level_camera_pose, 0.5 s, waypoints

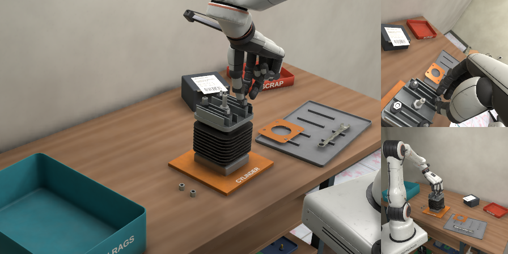R 150 684 1395, -2 100 0, 61 1 79, 13, tips 21 49 176, 33 83 178, 8 84 178, -14 58 91, -31 56 81. Base. Camera 904, 1 49 87, 100 -2 0
R538671599498600500561501579013t500500500i500500500m500500500r500500500l500500500 B500500500

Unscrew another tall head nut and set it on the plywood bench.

R537672600499600499598501482013i501499500m500499500r500500503l501500503 B501500500
